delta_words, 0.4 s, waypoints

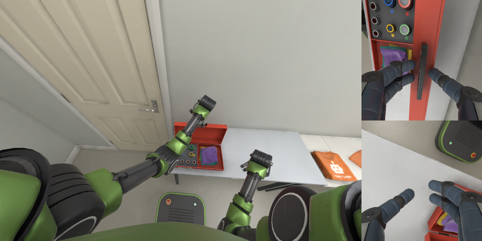R 420 799 217, -10 99 0, -91 -9 -40, 21, tips 0 -20 145, 12 19 147, -12 18 147. L 139 690 477, -1 99 -15, 7 15 99, 20, tips 0 19 146, 12 -18 147, -12 -18 147. Base. Camera 926, 0 81 59, 100 0 0

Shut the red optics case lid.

R right 0 close 1t500499500i500501500m500501500 L up 1 near 6 tipaway 1 close 16t500489496i500508497m500508497 B500500500
